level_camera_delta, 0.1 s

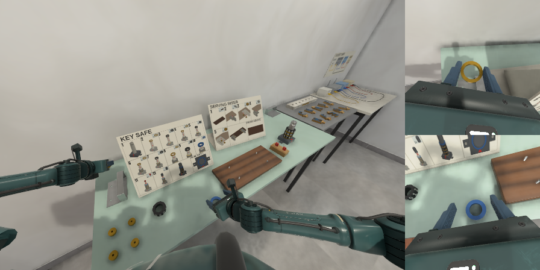R 63 565 300, -37 68 64, 86 -2 52, 78. L -457 488 420, -15 65 75, 98 1 20, 49. Base. Camera 1404, 0 60 80, 100 0 0

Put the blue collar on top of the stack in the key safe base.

R494504498500499500500 L501499500500500500490 B500500500
